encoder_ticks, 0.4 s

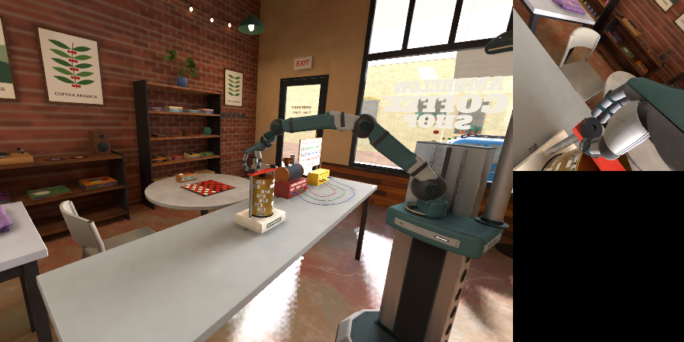R joints 52 43 56 43 4, 526 -562 310, 3 2 -100, 58 -81 0, 36, tips 15 21 124, 21 73 126, 4 72 125. Torso joints 594. Base. Camera 1090 364 550, -52 -82 -22, -85 53 4
2636,2541,2688,2542,2088,36,15,21,124,21,73,126,4,72,125,594,0,0,2048

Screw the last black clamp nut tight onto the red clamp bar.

2625,2543,2682,2537,1899,37,15,21,124,21,73,126,4,72,125,594,0,0,2048
